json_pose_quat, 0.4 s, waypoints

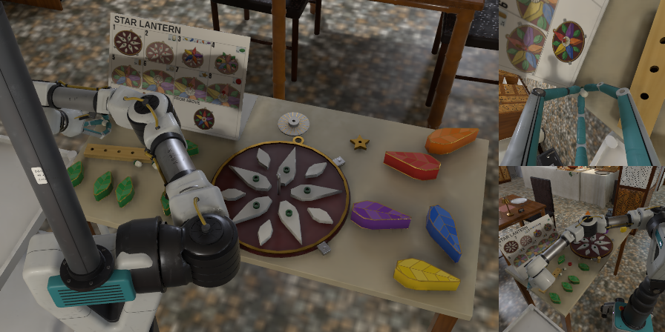R 732 113 31, 61 -38 -70, -59 37 -72, 11, tips 0 -10 199, 12 5 199, -12 5 199. Base. Camera -511 -263 1304, 63 -2 -78, -8 -100 -4
{"arm": {"position": [0.732, 0.113, 0.031], "rotation": [0.190, -0.448, 0.805, -0.340], "gripper": 0.011, "thumb": [0.000, -0.010, 0.199], "index": [0.012, 0.005, 0.199], "middle": [-0.012, 0.005, 0.199]}, "base": [0.000, 0.000, 0.000]}

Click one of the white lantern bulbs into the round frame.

{"arm": {"position": [0.688, 0.037, 0.064], "rotation": [0.180, -0.415, 0.865, -0.217], "gripper": 0.000, "thumb": [0.000, -0.008, 0.198], "index": [0.004, 0.003, 0.197], "middle": [-0.004, 0.002, 0.197]}}
